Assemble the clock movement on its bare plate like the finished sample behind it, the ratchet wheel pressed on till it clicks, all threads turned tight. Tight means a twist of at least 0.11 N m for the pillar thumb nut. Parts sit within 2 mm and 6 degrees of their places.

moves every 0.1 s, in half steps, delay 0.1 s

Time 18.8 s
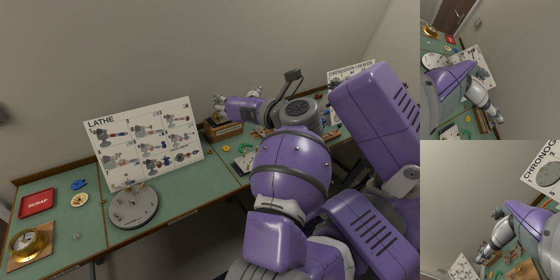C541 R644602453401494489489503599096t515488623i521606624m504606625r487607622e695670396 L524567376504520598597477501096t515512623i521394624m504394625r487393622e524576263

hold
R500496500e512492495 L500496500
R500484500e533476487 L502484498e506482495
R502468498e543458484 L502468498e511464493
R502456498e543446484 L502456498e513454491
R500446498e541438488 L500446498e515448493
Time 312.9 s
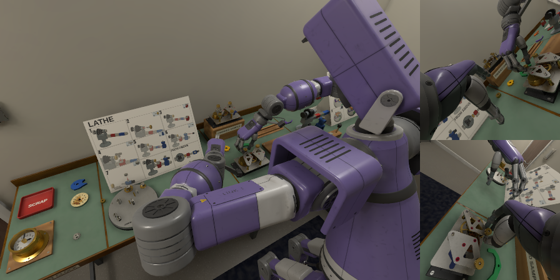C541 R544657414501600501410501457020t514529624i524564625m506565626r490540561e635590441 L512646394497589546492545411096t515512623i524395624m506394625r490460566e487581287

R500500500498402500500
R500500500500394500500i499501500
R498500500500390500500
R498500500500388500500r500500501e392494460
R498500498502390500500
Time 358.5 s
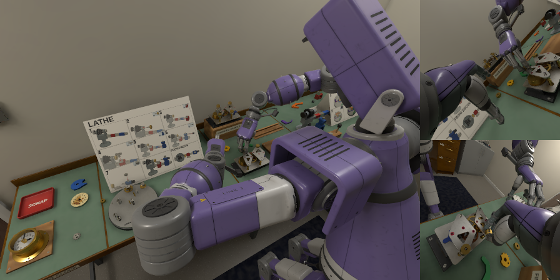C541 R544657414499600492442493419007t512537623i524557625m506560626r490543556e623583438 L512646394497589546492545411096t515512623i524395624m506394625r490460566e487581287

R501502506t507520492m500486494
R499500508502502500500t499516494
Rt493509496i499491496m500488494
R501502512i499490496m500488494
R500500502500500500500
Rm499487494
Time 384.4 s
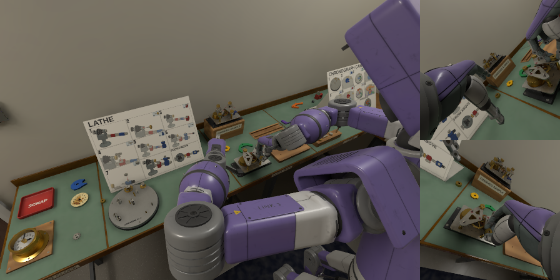C541 R560657402500600500466500594009t515535624i524559625m506560625r489543556e633610419 L513646394498589545492545411096t515512623i524395624m506394625r490460566e500581285

R500500502500450500500t500499500i500501500m500501500
R500500502500410500500i500501500m501502500
R502500502500392500500t499499499i500502500m500503500e589464532
R502500502498388500500t499499500i500503500m500503500
R500500500498396500500t499498500i500503500
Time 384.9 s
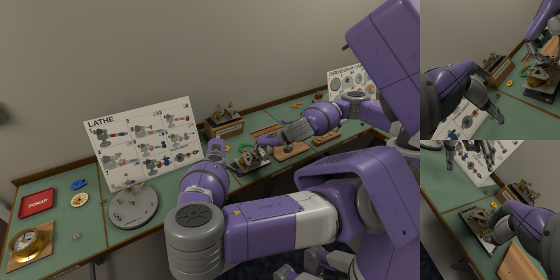C541 R561657402501600501416500554014t515532624i524561625m507562625r489543556e646605424 L513646394498589545492545411096t515512623i524395624m506394625r490460566e500581284

R500500500498402500500t500498500e537450513
R500500502498412500500t500498500m500501500r500499502
R500498504498418500500r500499503
R498500502498424500500r500499505
R498500502498424500500i500501500r501499505
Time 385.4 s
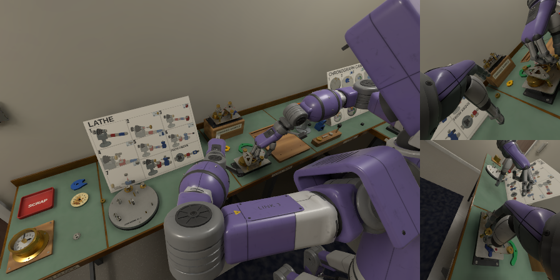C541 R561657402501600501404501472019t515530624i524564625m506564625r489542558e654594427 L513646394498589545492545411096t515512623i524395624m506394625r490460566e500581285

R498500502498418500500t500499500r501499505e469550489
R498498500498410502500r501499505
R500500498500400500500
R498500500500392500500
R498502500500388500500
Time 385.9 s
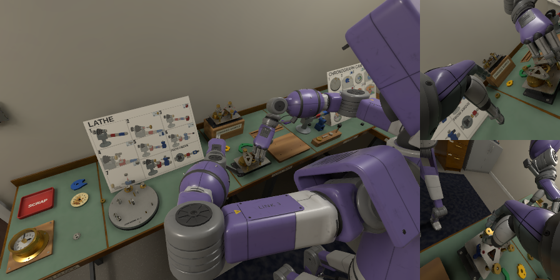C541 R560657402501600500455500411021t514529624i524565625m506564625r490540565e643602424 L513646394498589545492545411096t515512623i524395624m506394625r490460566e500581285

R498500498500384500500e388484456
R498500498502386500500
R498500500502390500500e403474445
R498500502502428498500
R500500502504472498500
